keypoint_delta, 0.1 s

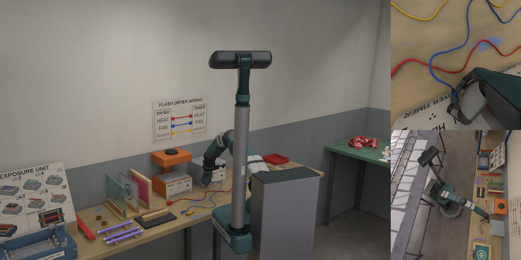R 93 887 2079, 19 56 80, -46 78 -43, 2, tips 18 34 106, 18 57 108, 6 46 62. Base. Camera 936, 0 26 97, 100 -1 0

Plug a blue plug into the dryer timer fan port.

R498500503498503498502496502t500508496i501493496m500500500
